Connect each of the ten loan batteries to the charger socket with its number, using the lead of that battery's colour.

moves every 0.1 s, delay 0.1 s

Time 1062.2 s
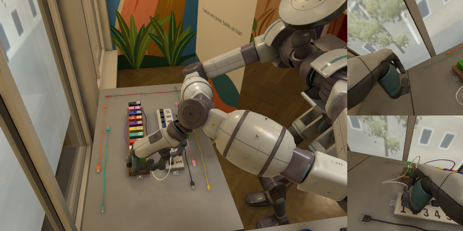C538 R497705441494592462400494501000t523546634i528567637m509556578e530682574 L480660384489599493595512528006t524461634i526423635m509445593e614627343

hold
hold
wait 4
R499499500
R500497500
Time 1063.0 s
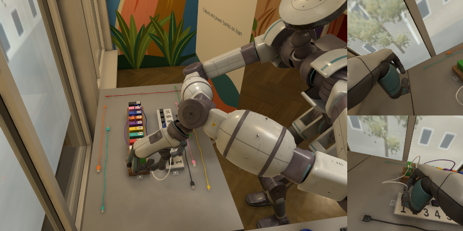C538 R497705441494592462400494501000t523546634i528567637m509556578e530682574 L480660384489599493595512528006t524461634i526423635m509445593e614627343

R500497499
hold
R500499499
hold
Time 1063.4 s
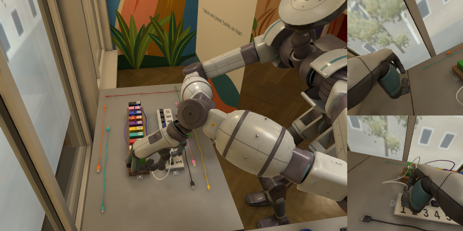C538 R497704441495593462400495501000t523546634i528567637m509556578e530682573 L480660383489599493595512528006t524461634i526423635m509445593e613627343

hold
R500500500
hold
R500502500
R500504500
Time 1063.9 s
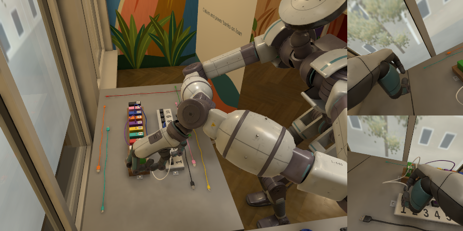C538 R497705441495593462400495501000t523546634i528567637m509556578e530682573 L480660384489599493595512528006t524461634i526423635m509445593e613627343

R500505500
R500505500
R500505500
R500505500
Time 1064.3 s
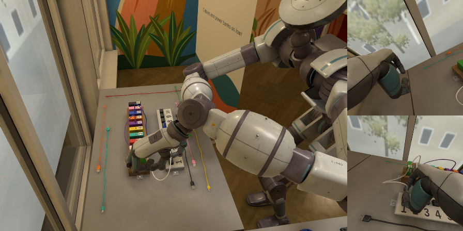C538 R497706441494592462400495501000t523546634i528567637m509556578e530683574 L480660384489599493595512528006t524461634i526423635m509445593e614627343

hold
R500504500
R500504500
hold
hold
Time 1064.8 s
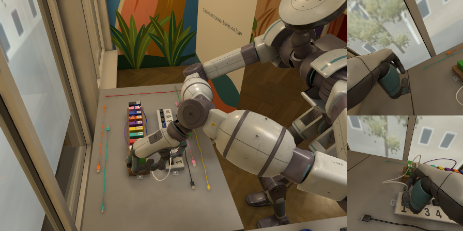C538 R497707441494592462400495501000t523546634i528567637m509556578e530683574 L480660384489599493595512528006t524461634i526423635m509445593e613627343

R500505500t505526484i505475482
R500507500
R500508500t505527483i505474481
R500509500
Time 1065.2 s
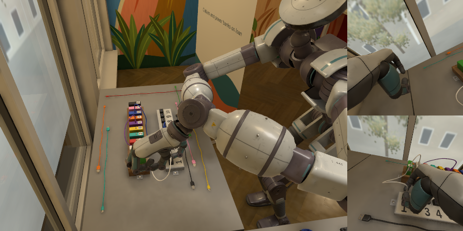C538 R497707441494592462400494501000t523546634i528567637m509556578e531683574 L480660384489599493595512528006t524461634i526423635m509445593e614627343

R500510500
R500511500
hold
hold
